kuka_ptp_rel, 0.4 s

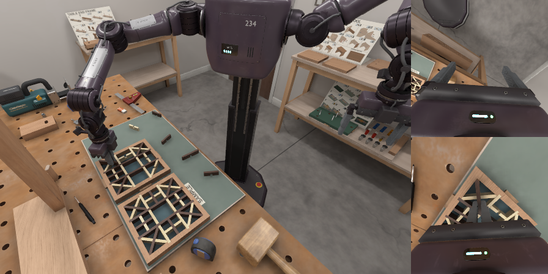R joints 82 52 -105 70 -67 2 4, 536 -387 55, 2 1 -100, -96 -27 -2, 7. L joints 14 129 -19 125 -65 29 120, 329 433 291, 0 0 -100, 0 100 0, 110. Torso joints 877. Base. Camera 906 192 702, -67 -29 -68, -38 92 -2

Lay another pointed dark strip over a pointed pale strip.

R: PTP_REL {A1 -1.33, A2 -0.86, A3 -0.16, A4 -1.29, A5 1.31, A6 0.00, A7 -0.28}
R: GRIP(0.0)
